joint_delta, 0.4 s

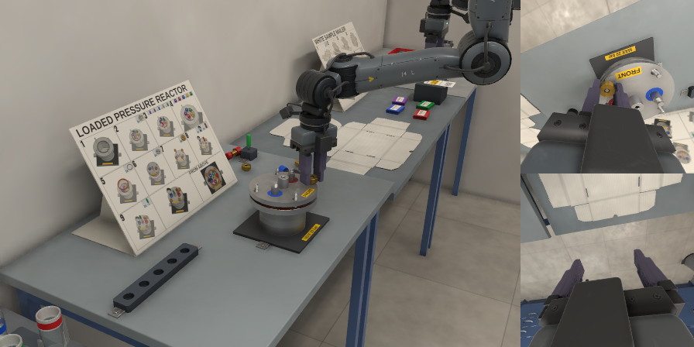R joints -40 12 -7 138 31 -98 -18, 200 -270 1099, 0 0 -100, 0 -100 0, 94. L joints -10 -10 14 95 47 -80 87, 319 329 946, 0 0 -100, 51 86 0, 27. Torso joints 725. Base. Camera -117 1421 1510, 42 -80 -43, -88 -47 1

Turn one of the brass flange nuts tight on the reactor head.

R501500500500500500500500 L485512494509432491424473 B500500500
